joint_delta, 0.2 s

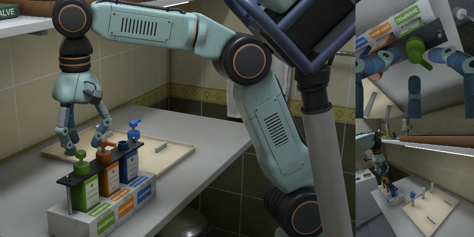R joints -17 3 64 -5 100 9, 450 104 1054, 0 -1 -100, 99 11 0, 40, tips 0 -28 147, 24 14 146, -25 14 146. Torso joints 21. Base. Camera 207 1044 1428, 5 -95 -32, -100 -5 0

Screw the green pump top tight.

R500500501500498225501t500500500i500500500m500500500 B500500500
